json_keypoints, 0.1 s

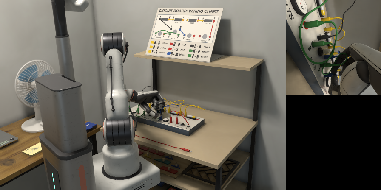R 512 262 809, 32 -64 -70, 94 31 16, 0, tips 19 54 154, 28 78 156, 9 62 93, -14 58 84, -30 58 76. Camera -537 -967 1519, 56 75 -34, 79 -61 -5
{"arm": {"points": [473.4, 338.7, 892.8, 503.0, 259.3, 807.2, 521.8, 265.4, 810.4], "thumb": [19.5, 53.8, 154.3], "index": [28.2, 78.1, 155.7], "middle": [9.1, 61.8, 93.3], "ring": [-13.7, 57.8, 83.7], "little": [-30.2, 57.8, 75.6]}}

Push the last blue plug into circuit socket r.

{"arm": {"points": [473.5, 336.9, 883.8, 502.9, 257.0, 798.6, 521.7, 263.2, 801.6], "thumb": [27.0, 73.8, 143.4], "index": [29.4, 60.4, 145.4], "middle": [9.1, 61.9, 90.7], "ring": [-13.7, 58.7, 80.9], "little": [-30.1, 58.5, 73.6]}}
